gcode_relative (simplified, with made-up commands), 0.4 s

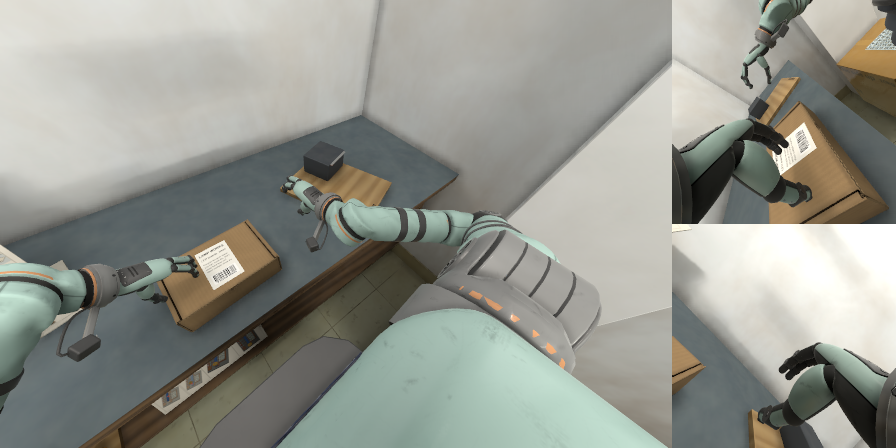R 447 -253 179, 62 1 -79, 79 2 62, 50, tips 12 8 105, 18 70 106, 4 71 105. L 431 45 136, 9 -10 -99, -17 98 -12, 55, tips 13 -6 105, 18 -73 105, 3 -73 105. Base. Camera 101 -53 590, 43 -45 -79, -66 -75 7

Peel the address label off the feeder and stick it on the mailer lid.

T1 G91 G1 X-0.1 Y0.5 Z0.2
T2 G91 G1 X2.6 Y82.3 Z23.1 A-6.6 B-4.5 C9.1 S55.5
